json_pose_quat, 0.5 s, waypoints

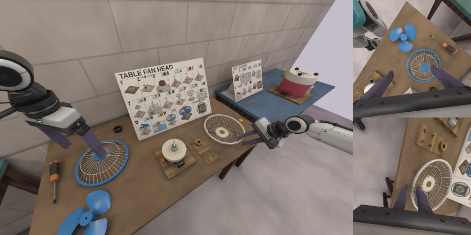R 521 -372 48, 39 26 -88, 73 50 47, 28. L 381 300 229, 0 0 -100, 27 96 0, 128. Base. Camera 153 -3 572, 73 -3 -68, -4 -100 0
{"right": {"position": [0.521, -0.372, 0.048], "rotation": [0.112, 0.453, 0.858, 0.214], "gripper": 0.028}, "left": {"position": [0.381, 0.300, 0.229], "rotation": [0.002, -0.136, -0.991, -0.001], "gripper": 0.128}, "base": [0.000, 0.000, 0.000]}

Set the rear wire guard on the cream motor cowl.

{"right": {"position": [0.523, -0.371, 0.045], "rotation": [0.113, 0.453, 0.858, 0.214], "gripper": 0.000}}
